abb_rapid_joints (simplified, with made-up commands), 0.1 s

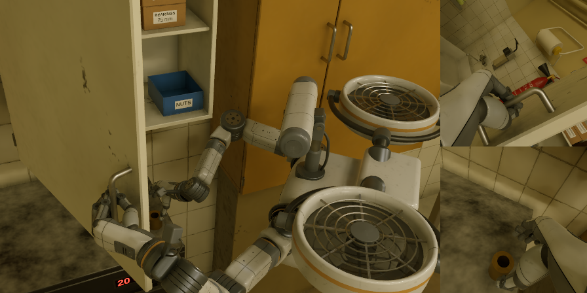R joints 99 5 -110 98 51 -96 144, 504 12 93, 37 9 -93, 70 -68 21, 78, tips 15 0 125, 21 93 125, 4 93 125, -12 94 122, -27 95 107. L joints 104 74 -6 54 93 -92 63, 341 498 586, 54 -83 15, -84 -55 -1, 0, tips 15 -44 121, 22 -49 125, 7 -47 125, -13 -47 122, -27 -50 109. Torso joints 696. Camera -63 1100 1200, 26 -78 -58, -94 -35 5
T_ROB_R: MoveAbsJ [99.4,5.2,-110.0,98.0,50.9,-96.0,144.3], v10, fine, tool0;
T_ROB_R: g_MoveTo 77.8;
T_ROB_R: Set_thumb [14.9,0.2,124.7];
T_ROB_R: Set_index [21.0,93.2,125.2];
T_ROB_R: Set_middle [4.0,92.8,125.3];
T_ROB_R: Set_ring [-12.5,94.3,121.7];
T_ROB_R: Set_little [-27.4,94.6,107.2];
T_ROB_L: MoveAbsJ [103.9,74.0,-6.5,53.8,93.1,-91.5,63.0], v10, fine, tool0;
T_ROB_L: g_MoveTo 0.0;
T_ROB_L: Set_thumb [14.7,-44.5,120.9];
T_ROB_L: Set_index [21.6,-48.6,125.1];
T_ROB_L: Set_middle [6.6,-47.1,124.8];
T_ROB_L: Set_ring [-12.5,-46.8,122.0];
T_ROB_L: Set_little [-27.2,-50.5,108.8];
Set_torso [696.0];

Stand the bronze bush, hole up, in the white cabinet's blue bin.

T_ROB_R: MoveAbsJ [99.4,5.1,-110.0,97.9,51.0,-96.0,144.3], v10, fine, tool0;
T_ROB_R: g_MoveTo 78.1;
T_ROB_R: Set_thumb [15.1,-0.1,124.7];
T_ROB_R: Set_index [21.0,93.4,125.9];
T_ROB_R: Set_middle [4.0,92.2,125.3];
T_ROB_R: Set_ring [-12.5,93.7,121.7];
T_ROB_R: Set_little [-27.3,94.5,107.4];
T_ROB_L: MoveAbsJ [103.1,74.4,-6.2,54.7,93.0,-90.8,63.5], v40, fine, tool0;
T_ROB_L: Set_thumb [18.7,-64.1,111.3];
T_ROB_L: Set_index [18.7,-30.1,115.9];
T_ROB_L: Set_middle [4.4,-40.1,120.7];
T_ROB_L: Set_ring [-12.6,-47.0,122.1];
T_ROB_L: Set_little [-27.2,-50.4,108.9];
